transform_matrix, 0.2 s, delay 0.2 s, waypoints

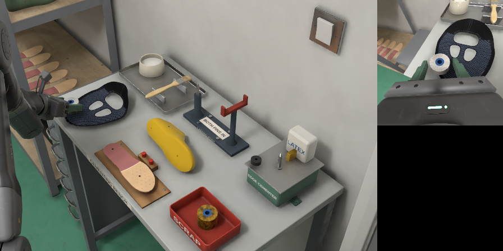R 671 289 33, 82 -8 -56, -9 -100 0, 64. Base. Camera -232 -529 953, 69 31 -66, 41 -91 -1
matrix: 0.563 -0.090 0.822 0.671 -0.047 -0.996 -0.077 0.289 0.825 0.005 -0.565 0.033; gripper: 0.064
base: 0.000 0.000 0.000

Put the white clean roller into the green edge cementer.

matrix: 0.561 -0.093 0.823 0.679 -0.050 -0.996 -0.078 0.289 0.826 0.002 -0.563 0.026
base: 0.000 0.000 -0.001
